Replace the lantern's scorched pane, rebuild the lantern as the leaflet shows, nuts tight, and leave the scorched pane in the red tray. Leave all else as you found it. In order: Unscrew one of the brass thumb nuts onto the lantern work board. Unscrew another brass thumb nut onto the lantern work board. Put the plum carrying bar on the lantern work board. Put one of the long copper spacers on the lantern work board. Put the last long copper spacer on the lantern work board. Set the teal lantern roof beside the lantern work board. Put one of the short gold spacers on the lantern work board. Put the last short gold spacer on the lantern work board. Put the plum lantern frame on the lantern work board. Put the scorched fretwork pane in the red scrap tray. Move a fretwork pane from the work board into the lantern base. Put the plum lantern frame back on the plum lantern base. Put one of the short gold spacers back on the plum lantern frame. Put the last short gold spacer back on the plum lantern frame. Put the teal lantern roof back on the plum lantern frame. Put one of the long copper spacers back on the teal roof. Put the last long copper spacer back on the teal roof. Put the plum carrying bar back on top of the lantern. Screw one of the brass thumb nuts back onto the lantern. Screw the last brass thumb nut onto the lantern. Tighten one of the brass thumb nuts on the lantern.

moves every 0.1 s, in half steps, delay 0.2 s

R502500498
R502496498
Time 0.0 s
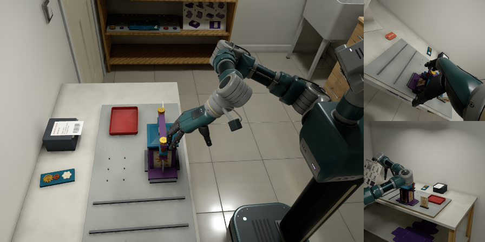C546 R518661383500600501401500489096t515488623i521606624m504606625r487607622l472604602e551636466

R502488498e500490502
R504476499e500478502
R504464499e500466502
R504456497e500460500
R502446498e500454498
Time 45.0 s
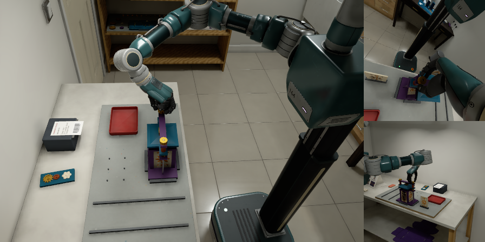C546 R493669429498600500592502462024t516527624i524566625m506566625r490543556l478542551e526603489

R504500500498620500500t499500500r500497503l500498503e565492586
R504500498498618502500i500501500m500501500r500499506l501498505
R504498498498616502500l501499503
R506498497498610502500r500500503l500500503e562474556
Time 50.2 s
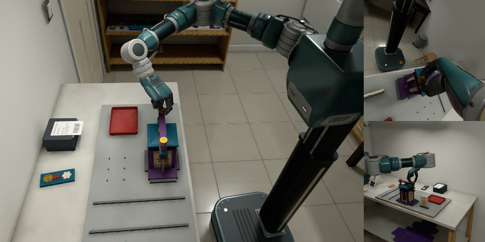C546 R493669429499600498590500456017t515530624i524563625m506563625r490543556l478542551e527606491

R502498498504382502500
R502498498504382502500e476482438
R502498498502384502500e483462447
R502494498502418502500
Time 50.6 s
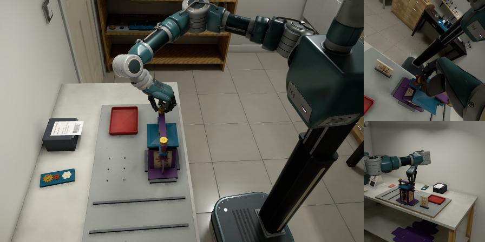C546 R493669429499600498594501535017t515530624i524563625m506563625r490543556l478542551e521604478

R502490498502462504500
R500490500t499517494i498491497
R500494500502498502500
Rt499512496i499494498m500494497
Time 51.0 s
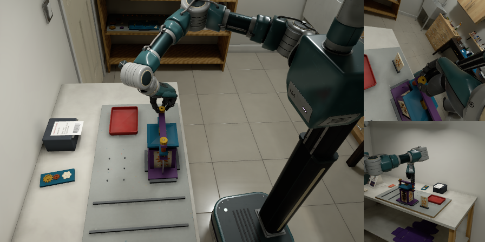C546 R493668429499600499575502566017t515531624i524563625m506563625r490543556l478542551e520599474

Rt500512497
Rt501512497
R502496498
R504488498e502488500
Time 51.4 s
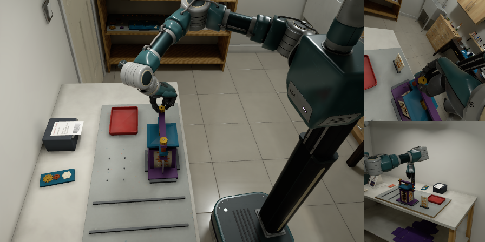C546 R493668429499600499574501567018t513530624i524562625m506564625r490543556l478542551e520599474

R504478498500506502500
R508468499500518502500
R514466499500536500500
R520476500500556500500
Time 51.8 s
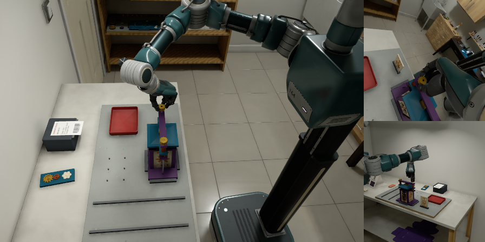C546 R493665429498600499576502565018t514530624i524562625m506564625r490543556l478542551e520597474

R524488502498570500500e514504539
R524500502498576500500t502514496e519504546
R524504502500576500500t503516495i499494498m500493497e521506548
R524508502500576500500t503517495i499493498m500492497e523512552
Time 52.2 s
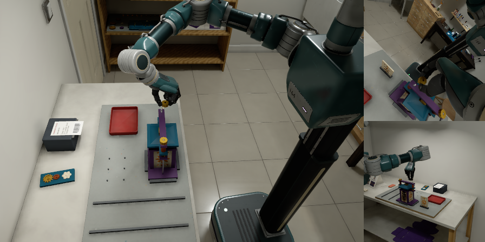C546 R497661430498600499597502523018t514530624i524562625m506564625r490543556l478542551e523597482

R522510502498576500500t503518495i498492498m500491497e530512559
R522514504498576500500e536512565
R523518506498576498500i498491497e538512563
R521518506498576500500e545514566
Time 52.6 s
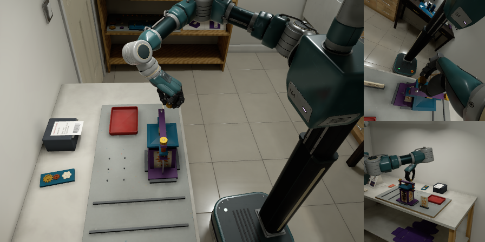C546 R501663430498600500595502470018t515531624i523563625m506564625r490543556l478542551e528599493

R519520506498576500500e551514567
R519522508498576500500e554512565
R519524508498576500500e556508559
R517526508500576500500t500517494
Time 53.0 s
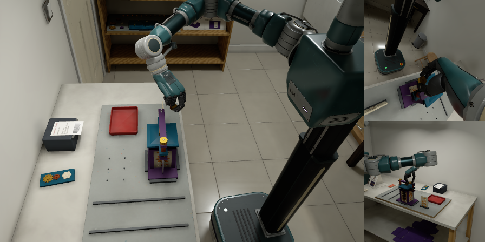C546 R504668432499600499567500426018t516530624i523563625m506563625r490543556l478542551e538601506

R515526509500576500500
R515528511500576500500
R515532513500576500500e556506541
R513534515500576500500
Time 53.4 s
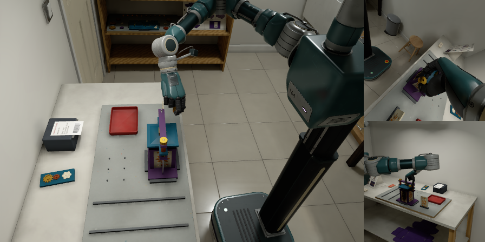C546 R507673435499600500520500402018t515530624i523563625m506563625r490543556l478542551e549603517

R511534513500574500500
R509536513500572500500e545520530
R509536513500570500500e539528524
R509538515500570500500
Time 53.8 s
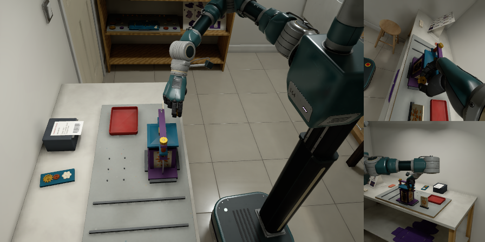C546 R509681438499600500469499405018t514530624i523563625m506563625r490543556l478542551e559605523

R508540515500570500500
R506546516500572502500
R504552516500572502500e508544499
R502562518500574502500
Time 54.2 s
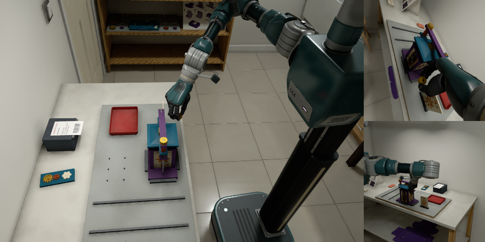C546 R510689441500600499428500431018t514530624i523563625m506563625r490543556l478542551e563610526

R502572520500576500500
R500582518500568502500
R501590514500556502500
R503582510502538502500
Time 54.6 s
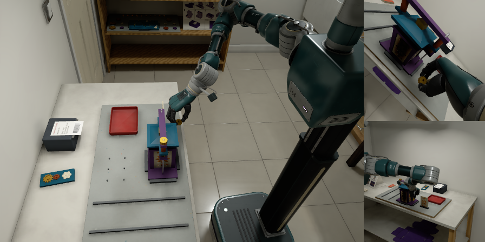C546 R510703445500600499404500473018t514530624i523563625m506563625r490543556l478542551e560620523

R503562506502520500500
R502536502e487514487
R502516500t502513496i499494498m500493497
R502504498t502512497m500494498
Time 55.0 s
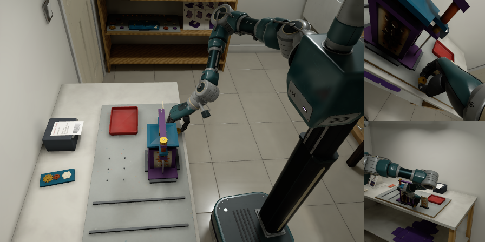C546 R510717447500600499400500491018t514530624i523563625m506563625r490543556l478542551e555627519

R502502498
Ri499494499
hold
hold
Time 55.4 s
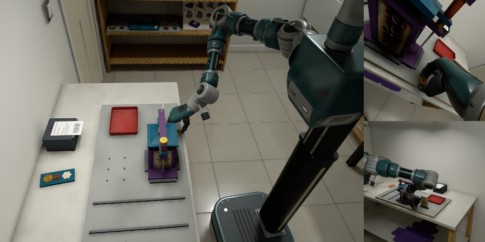C546 R510718447500600499400500491018t515530624i523563625m506564626r490543556l478542551e555627518

hold
R502504500502500502500
R500508500504500504500
R502510500
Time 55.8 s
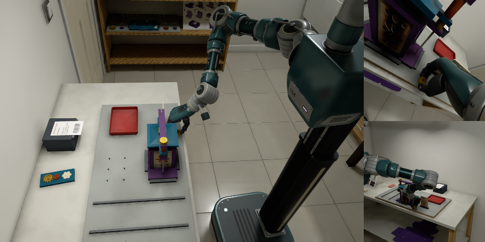C546 R510718447499600500400499491018t515530624i523563626m506564626r490543556l478542551e555628518

R502508500
hold
Rt500512496
hold
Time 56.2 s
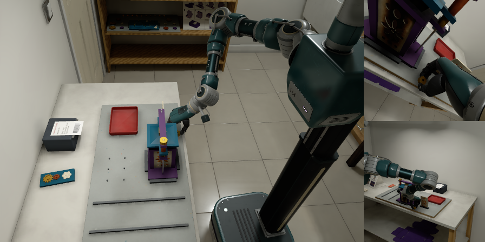C546 R510720447498600501400498491018t515530624i523563626m506564626r490543556l478542551e554629517

hold
hold
hold
R502500500
hold
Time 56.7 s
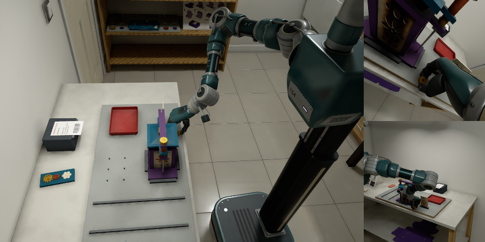C546 R510720447498600501400498491018t515530624i523563626m506564626r490543556l478542551e554629517

hold
Rt500506499i500497499m500497499
Rt500501500i500499500m500499500
Rt500499500i500501500m500501500
Rt500499500i500502500m500502500
Rt500498500i500503500m500503500
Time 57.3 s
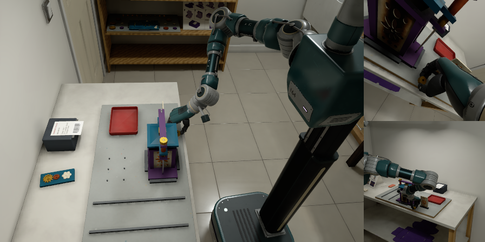C546 R510720447498600501400498491021t515528624i524564626m506565626r490543556l478542551e554629518

Rt500498500i499503500m500503500
Ri499503500m500503500
hold
R502494498t500498500i500505500m500503500r500499502l500499501
R502482498r500498504l500498504
R502460498t500498500i501503500m500501500r500496505l501497504
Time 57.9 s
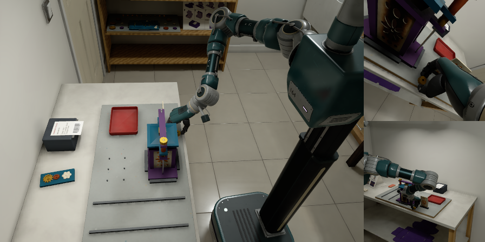C546 R510720448498600501400498491027t515526624i523569626m506569626r490543556l478542551e554629518

R504436496500502500500i501500500r500498506l501499505
R503414488500506500500i501499500r500500504
R504400480500510500500r500501503l500500503
R503394468500516500500i500499500r500500502e483470496
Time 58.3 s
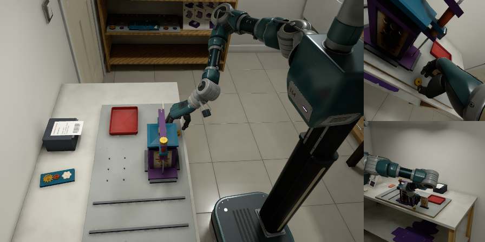C546 R510708447498600501400498492031t515524624i524571626m506570626r490540563l479539557e556624520

R504394457500522500500r500500502l500500502
R505400445500528500500r500500502
R504406435500534498500
R499414426500542498500
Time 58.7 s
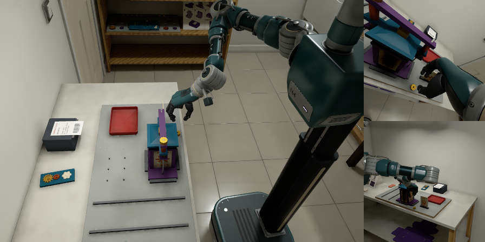C546 R511687439498600500400498507031t515524624i524570626m506570626r490540565l478539559e550620517

R494420416500548500500e395498394
R489430409500552500500e393480372
R483438403500556500500e402458357
R472448400500560500500e417436351
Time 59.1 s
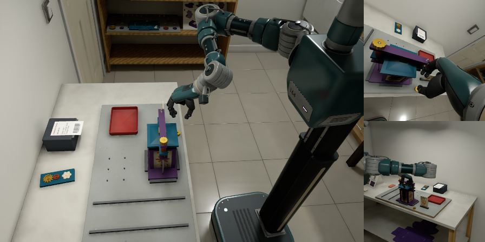C546 R510671423499600500407499538030t515524624i524570626m506570626r490540566l478539559e531619496

R462458399500562500500e435428351
R455472404500562500500
R451488412500558498500
R459506432500546498500
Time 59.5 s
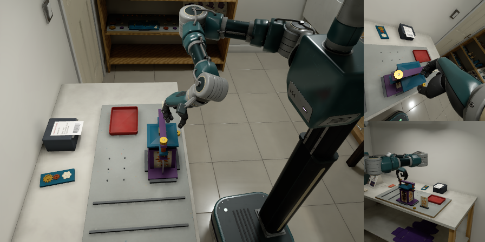C546 R503663403499600499431500573030t515524624i524570626m506570626r490540566l478539559e518608466

R472518457500530502500
R486522477500516502500
R495516492
hold
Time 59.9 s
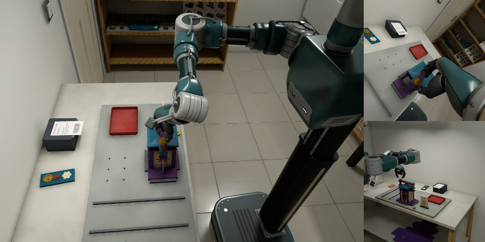C546 R496665393500600500451500587030t515524624i524570626m506570626r490540566l478539559e516608452

R504502500
hold
hold
R502500498
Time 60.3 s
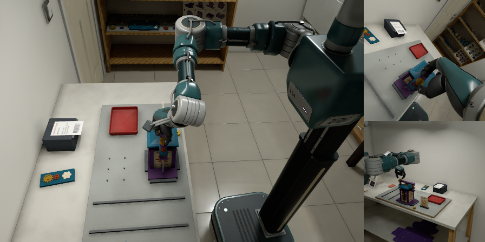C546 R496666393500600499451500587030t515524624i524570626m506570626r490540566l478539559e516609452

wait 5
R504498496
hold
hold
hold
R504508500e498488498
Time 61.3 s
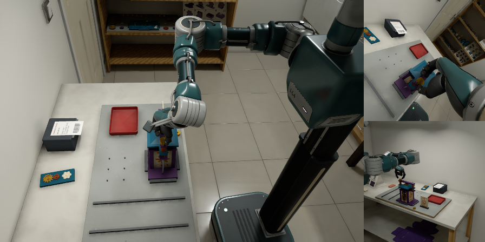C546 R496666393500600499451500587030t515524624i524570626m506570626r490540566l478539559e516609451

R506516499t500502501i500496500m500496500e500488496
R504514498t500504501i500494500m500494500e500488496
R504508498t500505500i500494500m500494500
Rt500507500i500494500m500494500
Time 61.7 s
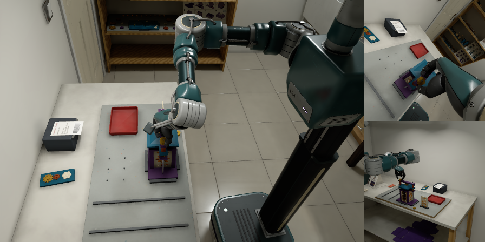C546 R496669393500600499451500587026t515526625i524567626m506567626r490540566l478539559e516607451

Rt500505498i499498499m500497498
Rt501517494i498492497m500492496r500500498l501500498
Rt503528489i498487495m499487493r500500497
Rt503531487i498485494m499485493l501500497
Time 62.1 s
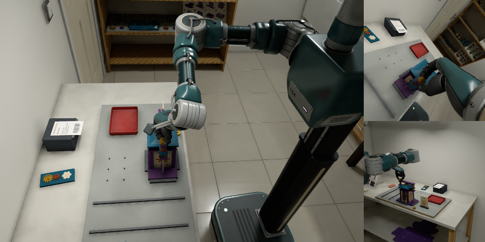C546 R496669393500600499451500587019t515530624i523564625m506565625r490541566l479539559e516607451

Rt502523492i498488496m500488495r500500497
Rt502521492i498489496r500500497l500500498
Rr500500497l500500498
R502500498500498500500r500500497l500500498
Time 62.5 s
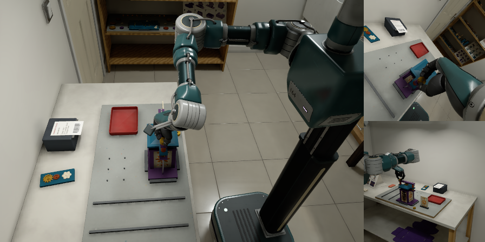C546 R496669393500600499451500587017t515531624i524563625m506564625r490540562l479540556e516607451

R502500500500488500500
R502502500500474500500r500501497l500501498e501472512
R502502500500450500500
R502500500500428500500e506462542
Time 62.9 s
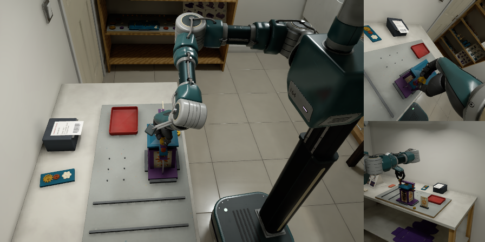C546 R496669393500600499444501583017t516531624i524563625m507564625r490540559l479540553e516605452

R504502500500408500500t501522492r499501498l500501498
R502502500500398500500t501525490i498488496m499487495
R502502500498392500500t502529488i498486495m499486494r500501499e521480590
R502502502498392500500t502532486i497485495m499484493r500502499
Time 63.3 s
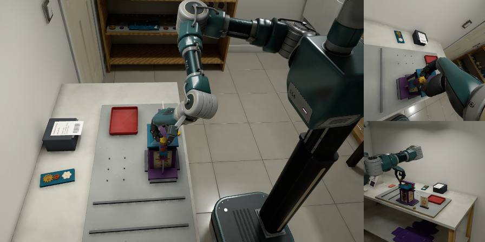C546 R497669393500600500407500538017t516531624i524563625m506564625r490542556l478541551e518599463

R502502502498392500500
R502502500500392500500e535498591
R502502500498396500500t502530486m500485493
R502504500498402500500t501529488m500486494e529486555
